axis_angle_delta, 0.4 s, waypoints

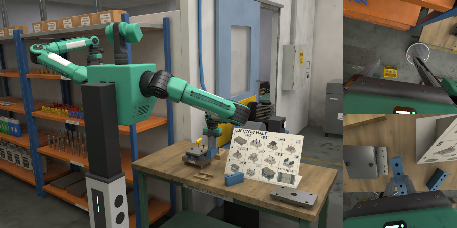R 501 -300 168, 0 0 -100, 11 -99 0, 28. L 302 503 643, 0 0 -100, 0 -100 0, 110. Base. Camera -1069 -1122 773, 79 57 -22, 58 -82 -4

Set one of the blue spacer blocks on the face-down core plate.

right position: 2.8 5.4 -0.6; rotation: 0.00 -0.02 -1.00 9.9; gripper: 0.0
left position: -0.1 0.1 0.0
base: 0.0 0.0 0.0
